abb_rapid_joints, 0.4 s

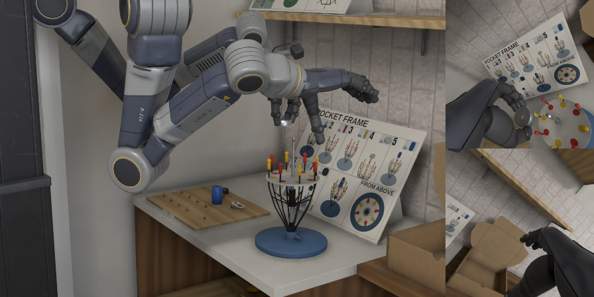R joints -74 15 135 137 45 -78 -46, 380 -360 377, 57 -10 -82, 81 -14 58, 96, tips 15 -12 123, 21 106 124, 4 106 125, -13 107 122, -28 104 102. L joints -21 46 -29 79 -11 -101 55, 532 -50 307, 0 1 -100, -97 -22 0, 32, tips 15 -23 124, 24 -70 125, 6 -69 125, -10 -43 56, -22 -42 51. Torso joints 715. Base. Camera -487 -1110 597, 60 76 -24, 78 -62 0
T_ROB_R: MoveAbsJ [-73.7,14.5,135.1,137.3,45.0,-78.5,-45.7], vmax, fine, tool0;
T_ROB_R: g_MoveTo 96.0;
T_ROB_R: Set_thumb [15.0,-12.0,123.1];
T_ROB_R: Set_index [21.1,105.7,124.2];
T_ROB_R: Set_middle [4.0,106.3,125.3];
T_ROB_R: Set_ring [-12.5,106.7,121.6];
T_ROB_R: Set_little [-28.1,104.4,102.2];
T_ROB_L: MoveAbsJ [-20.7,45.7,-29.1,79.4,-10.9,-100.7,54.6], vmax, fine, tool0;
T_ROB_L: g_MoveTo 31.8;
T_ROB_L: Set_thumb [15.2,-22.8,124.1];
T_ROB_L: Set_index [23.9,-69.8,125.0];
T_ROB_L: Set_middle [6.3,-69.4,125.1];
T_ROB_L: Set_ring [-9.8,-43.1,55.8];
T_ROB_L: Set_little [-21.7,-41.6,51.1];
Set_torso [715.1];
Set_base [0.0,0.0,0.0];

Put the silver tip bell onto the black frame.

T_ROB_R: MoveAbsJ [-73.7,14.6,135.1,137.3,44.9,-78.5,-45.7], vmax, fine, tool0;
T_ROB_L: MoveAbsJ [-26.0,47.7,-29.1,71.2,-12.2,-97.8,61.3], vmax, fine, tool0;
T_ROB_L: g_MoveTo 17.1;
T_ROB_L: Set_thumb [16.2,-37.5,120.8];
T_ROB_L: Set_index [22.9,-62.3,123.3];
T_ROB_L: Set_middle [6.2,-61.9,122.9];
T_ROB_L: Set_ring [-10.0,-42.6,56.0];
T_ROB_L: Set_little [-21.1,-41.1,51.5];
Set_base [-0.1,-0.1,0.0];
